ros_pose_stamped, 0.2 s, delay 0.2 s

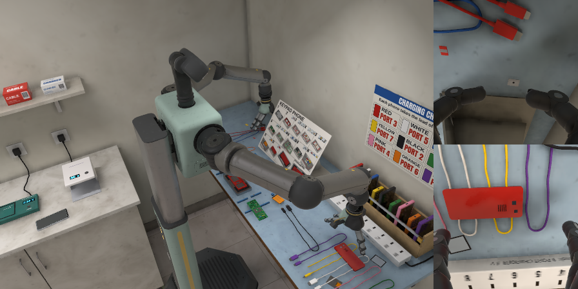R 456 -523 927, 0 1 -100, 0 100 1, 126, tips 0 -76 145, 23 103 129, 0 74 147, -23 103 129. L 638 341 914, -2 -17 -99, 100 0 -2, 41, tips 0 30 129, 23 -103 129, 0 -28 130, -23 -103 129. Base. Camera -286 -1141 2066, 29 75 -59, 90 -43 -10
right_pose: {position: {x: 0.4555, y: -0.5230, z: 0.9265}, orientation: {x: 0.001, y: -1.000, z: -0.006, w: 0.001}}
right_gripper: {position: 0.1261}
right_thumb: {thumb_x: 0.0000, thumb_y: -0.0755, thumb_z: 0.1450}
right_index: {index_x: 0.0230, index_y: 0.1028, index_z: 0.1291}
right_middle: {middle_x: 0.0000, middle_y: 0.0737, middle_z: 0.1467}
right_ring: {ring_x: -0.0230, ring_y: 0.1028, ring_z: 0.1291}
left_pose: {position: {x: 0.6384, y: 0.3413, z: 0.9145}, orientation: {x: 0.705, y: 0.705, z: -0.065, w: 0.053}}
left_gripper: {position: 0.0407}
left_thumb: {thumb_x: 0.0000, thumb_y: 0.0301, thumb_z: 0.1287}
left_index: {index_x: 0.0230, index_y: -0.1027, index_z: 0.1291}
left_middle: {middle_x: 0.0000, middle_y: -0.0283, middle_z: 0.1304}
left_ring: {ring_x: -0.0230, ring_y: -0.1029, ring_z: 0.1287}
base: {forward: 0.0000, left: 0.0000, turn_left: 0.000}

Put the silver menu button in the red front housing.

right_pose: {position: {x: 0.4548, y: -0.5231, z: 0.9268}, orientation: {x: 0.001, y: -1.000, z: -0.007, w: 0.001}}
right_thumb: {thumb_x: 0.0000, thumb_y: -0.0753, thumb_z: 0.1451}
right_index: {index_x: 0.0230, index_y: 0.1022, index_z: 0.1295}
right_middle: {middle_x: 0.0000, middle_y: 0.0736, middle_z: 0.1468}
right_ring: {ring_x: -0.0230, ring_y: 0.1022, ring_z: 0.1295}
left_pose: {position: {x: 0.6498, y: 0.3442, z: 0.9127}, orientation: {x: 0.704, y: 0.705, z: -0.060, w: 0.053}}
left_gripper: {position: 0.0403}
left_thumb: {thumb_x: 0.0000, thumb_y: 0.0305, thumb_z: 0.1289}
left_index: {index_x: 0.0230, index_y: -0.1025, index_z: 0.1296}
left_middle: {middle_x: 0.0000, middle_y: -0.0287, middle_z: 0.1303}
left_ring: {ring_x: -0.0230, ring_y: -0.1029, ring_z: 0.1285}
base: {forward: 0.0001, left: 0.0001, turn_left: 0.000}
